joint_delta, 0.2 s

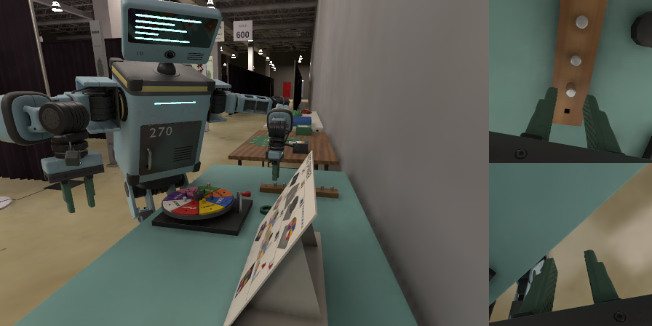R joints 101 75 -79 115 -92 92 32, 419 -393 169, 0 0 -100, 13 -99 0, 32. L joints 97 73 -94 125 76 -78 -95, 371 339 69, 0 0 -100, 53 -85 0, 30. Torso joints 446. Base. Camera 1121 -466 433, -74 62 -27, 64 77 0

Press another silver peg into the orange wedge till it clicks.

L491495496495490509500500 B500500500
